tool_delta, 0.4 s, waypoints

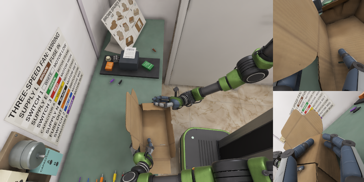R 77 774 402, -99 -12 -7, -13 65 75, 23, tips 0 -20 144, 12 18 145, -12 22 146. L -19 803 209, -19 40 90, 90 44 0, 49, tips 0 62 145, 12 -6 144, -12 -3 143. Base. Camera 1706, -3 85 53, 100 4 0

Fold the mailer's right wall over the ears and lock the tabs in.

R498500501500500500503t500497502i500501500m500499501 L490509506502498505526t500527490i500501500m500500501 B500500500
